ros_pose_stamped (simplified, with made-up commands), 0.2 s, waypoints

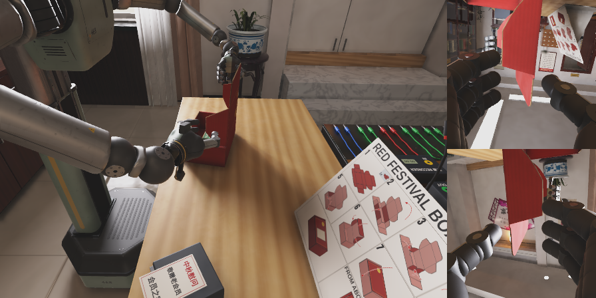R 475 -282 200, 37 90 -23, -93 38 1, 41, tips 0 -30 145, 23 29 146, 0 28 146, -23 29 146. L 561 151 200, -2 -97 -23, 100 -2 -2, 41, tips 0 30 145, 23 -29 147, 0 -29 147, -23 -29 147. Base. Camera 517 -899 586, 2 81 -58, 100 0 3
right_pose: {position: {x: 0.4749, y: -0.2820, z: 0.1995}, orientation: {x: -0.434, y: 0.652, z: 0.350, w: 0.514}}
right_gripper: {position: 0.0405}
right_thumb: {thumb_x: 0.0000, thumb_y: -0.0297, thumb_z: 0.1446}
right_index: {index_x: 0.0230, index_y: 0.0285, index_z: 0.1464}
right_middle: {middle_x: 0.0000, middle_y: 0.0285, middle_z: 0.1465}
right_ring: {ring_x: -0.0230, ring_y: 0.0289, ring_z: 0.1464}
left_pose: {position: {x: 0.5608, y: 0.1510, z: 0.2004}, orientation: {x: 0.554, y: 0.555, z: -0.450, w: 0.428}}
left_gripper: {position: 0.0413}
left_thumb: {thumb_x: 0.0000, thumb_y: 0.0301, thumb_z: 0.1451}
left_index: {index_x: 0.0230, index_y: -0.0291, index_z: 0.1467}
left_middle: {middle_x: 0.0000, middle_y: -0.0290, middle_z: 0.1467}
left_ring: {ring_x: -0.0230, ring_y: -0.0286, ring_z: 0.1466}
base: {forward: 0.0000, left: 0.0000, turn_left: 0.000}

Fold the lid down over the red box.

right_pose: {position: {x: 0.5142, y: -0.2553, z: 0.1987}, orientation: {x: -0.410, y: 0.632, z: 0.374, w: 0.541}}
right_gripper: {position: 0.0410}
right_thumb: {thumb_x: 0.0000, thumb_y: -0.0306, thumb_z: 0.1447}
right_index: {index_x: 0.0230, index_y: 0.0280, index_z: 0.1460}
right_middle: {middle_x: 0.0000, middle_y: 0.0280, middle_z: 0.1460}
right_ring: {ring_x: -0.0230, ring_y: 0.0283, ring_z: 0.1461}
left_pose: {position: {x: 0.5877, y: 0.1109, z: 0.1987}, orientation: {x: 0.527, y: 0.540, z: -0.475, w: 0.452}}
left_gripper: {position: 0.0416}
left_thumb: {thumb_x: 0.0000, thumb_y: 0.0305, thumb_z: 0.1452}
left_index: {index_x: 0.0230, index_y: -0.0288, index_z: 0.1467}
left_middle: {middle_x: 0.0000, middle_y: -0.0286, middle_z: 0.1467}
left_ring: {ring_x: -0.0230, ring_y: -0.0284, ring_z: 0.1466}
base: {forward: 0.0002, left: 0.0000, turn_left: 0.000}
